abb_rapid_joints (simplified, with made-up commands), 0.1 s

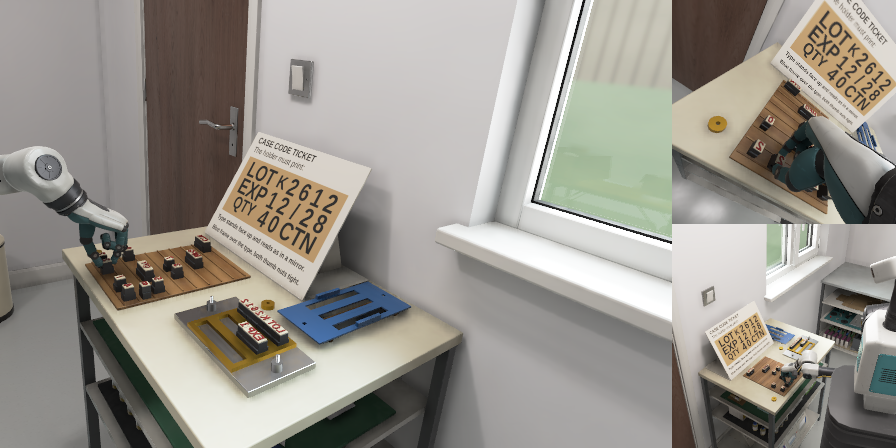R joints -16 11 105 -6 -55 29, 360 -321 39, 0 0 -100, 94 -35 0, 4, tips 15 33 124, 16 60 125, 6 44 68, -10 40 60, -21 40 55. Torso joints 461. Base. Camera -184 -1095 458, 85 42 -33, 48 -87 11
MoveAbsJ [-15.6,11.3,104.6,-6.2,-55.1,28.7], v10, fine, tool0;
g_MoveTo 4.0;
Set_thumb [15.3,32.9,124.2];
Set_index [15.6,59.7,125.4];
Set_middle [6.2,44.1,68.4];
Set_ring [-9.6,40.2,60.4];
Set_little [-21.2,39.8,54.5];
Set_torso [461.1];
Set_base [0.0,0.0,0.0];

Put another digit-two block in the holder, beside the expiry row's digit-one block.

MoveAbsJ [-16.4,15.1,109.3,-3.3,-59.1,29.8], v200, fine, tool0;
g_MoveTo 0.0;
Set_thumb [16.3,46.4,120.1];
Set_index [17.5,46.2,120.9];
Set_middle [6.2,44.1,65.7];
Set_ring [-9.7,40.8,57.7];
Set_little [-21.0,40.5,52.9];
Set_base [-0.1,0.0,0.0];
